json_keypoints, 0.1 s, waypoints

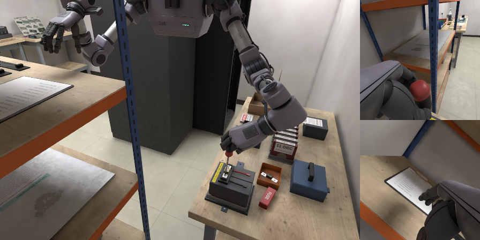R 537 -223 543, 26 -2 -97, 96 5 26, 96, tips 15 -12 123, 26 105 124, 5 106 125, -16 106 122, -40 102 103. L 495 396 274, -36 -32 -88, -66 75 0, 25, tips 16 -27 124, 22 -67 125, 5 -65 124, -12 -43 56, -28 -41 51. Base. Camera 1144 476 755, -79 -33 -52, -39 92 0
{"right": {"points": [505.5, -221.2, 658.9, 480.7, -226.2, 528.0, 592.6, -220.0, 558.0], "thumb": [15.0, -12.0, 123.1], "index": [25.9, 105.4, 124.4], "middle": [5.0, 106.3, 125.3], "ring": [-16.1, 106.2, 121.7], "little": [-39.7, 102.0, 103.2]}, "left": {"points": [538.0, 434.2, 379.5, 480.2, 413.1, 274.2, 509.4, 379.6, 274.2], "thumb": [16.0, -26.6, 124.1], "index": [22.3, -66.8, 124.8], "middle": [5.0, -65.4, 124.1], "ring": [-11.8, -43.2, 55.6], "little": [-27.8, -40.5, 50.8]}, "base": [0.0, 0.0, 0.000]}

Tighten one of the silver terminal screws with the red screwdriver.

{"right": {"points": [505.8, -222.1, 659.1, 479.9, -226.7, 528.4, 592.0, -220.6, 557.4]}, "left": {"points": [542.0, 423.2, 376.2, 484.6, 406.2, 271.1, 500.2, 380.8, 270.9], "thumb": [18.9, -62.7, 109.1], "index": [20.3, -47.5, 118.3], "middle": [5.0, -49.2, 116.9], "ring": [-11.6, -43.3, 55.6], "little": [-27.6, -40.6, 50.8]}, "base": [0.4, -0.7, 0.000]}
